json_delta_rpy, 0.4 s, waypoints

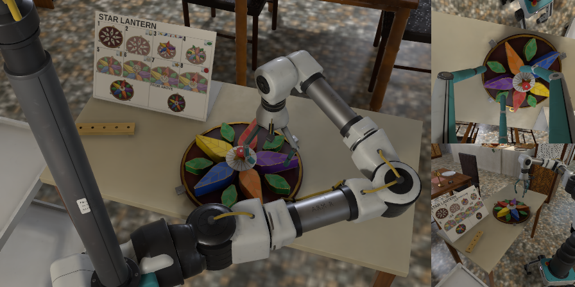R 338 -470 172, 0 0 -100, 85 53 0, 90, tips 0 -51 199, 44 26 200, -45 26 200. Base. Camera -441 -74 1304, 60 -19 -78, -34 -94 -4

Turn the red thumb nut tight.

{"arm": {"position": {"x": -2.0, "y": -0.9, "z": 1.7}, "rotation": {"roll": 0.5, "pitch": 0.3, "yaw": 0.0}, "thumb": {"thumb_x": 0.0, "thumb_y": -0.2, "thumb_z": 0.0}, "index": {"index_x": 0.3, "index_y": 0.3, "index_z": 0.0}, "middle": {"middle_x": -0.3, "middle_y": -0.2, "middle_z": 0.1}}, "base": {"forward": -0.1, "left": 0.2, "turn_left": 0.0}}
